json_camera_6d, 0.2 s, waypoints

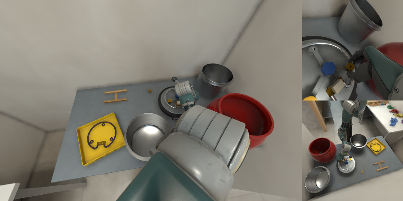R 250 -2 764, 0 56 83, 88 -40 27, 20, tips 15 30 124, 25 67 126, 6 63 125, -10 43 56, -22 41 51. Base. Head -48 56. Camera 734, 0 -56 -83
{"arm": {"position": [0.250, -0.002, 0.764], "rotation": [-0.484, -0.725, 0.490, 0.875, -0.401, 0.271], "gripper": 0.020, "thumb": [0.015, 0.030, 0.124], "index": [0.025, 0.067, 0.126], "middle": [0.006, 0.063, 0.125], "ring": [-0.010, 0.043, 0.056], "little": [-0.022, 0.041, 0.051]}, "base": [0.000, 0.000, 0.000], "head": [-0.838, 0.976]}

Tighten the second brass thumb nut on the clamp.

{"arm": {"position": [0.249, -0.001, 0.764], "rotation": [-0.668, -0.616, 0.417, 0.744, -0.554, 0.375], "gripper": 0.023, "thumb": [0.015, 0.028, 0.124], "index": [0.025, 0.069, 0.126], "middle": [0.006, 0.065, 0.124], "ring": [-0.011, 0.043, 0.056], "little": [-0.021, 0.041, 0.051]}, "base": [0.000, 0.000, 0.000], "head": [-0.837, 0.976]}
